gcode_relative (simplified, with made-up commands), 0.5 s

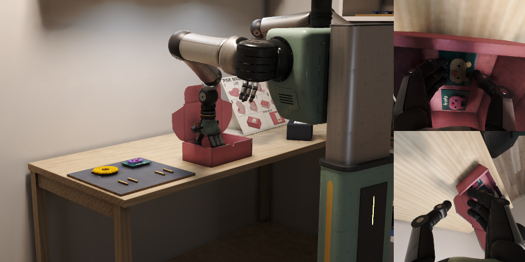R 663 -202 219, -7 33 -94, -87 44 22, 30, tips 0 -25 145, 23 23 147, 0 23 146, -23 23 147. L 575 50 25, 0 0 -100, 98 21 0, 50, tips 0 35 145, 23 -33 146, 0 -33 146, -23 -33 146. Base. Camera -1130 1235 563, 81 -54 -21, -55 -83 -1

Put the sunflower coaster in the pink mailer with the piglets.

T1 G91 G1 X0.0 Y0.0 Z0.0 A0.0 B0.0 C0.0 S30.1
T2 G91 G1 X-0.4 Y1.7 Z59.1 A0.0 B0.0 C0.0 S86.8
T2 M100 (thumb) 0.0 17.6 0.1
T2 M100 (index) 0.0 -17.3 0.1
T2 M100 (middle) 0.0 -17.3 0.1
T2 M100 (ring) 0.0 -17.8 0.1
